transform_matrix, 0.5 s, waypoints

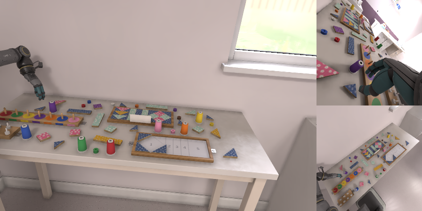R 559 -76 80, -1 -1 -100, -65 -76 1, 32, tips 12 17 105, 20 62 106, 5 61 105. Base. Camera -376 -681 567, 89 2 -46, 6 -100 7
matrix: 0.757 -0.653 -0.009 0.559 -0.653 -0.757 -0.007 -0.076 -0.002 0.011 -1.000 0.080; gripper: 0.032; thumb: 0.012 0.017 0.105; index: 0.020 0.062 0.106; middle: 0.005 0.061 0.105
base: 0.000 0.000 0.000

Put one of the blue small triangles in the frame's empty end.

matrix: 0.759 -0.651 -0.004 0.561 -0.651 -0.759 0.000 -0.068 -0.003 0.003 -1.000 0.014
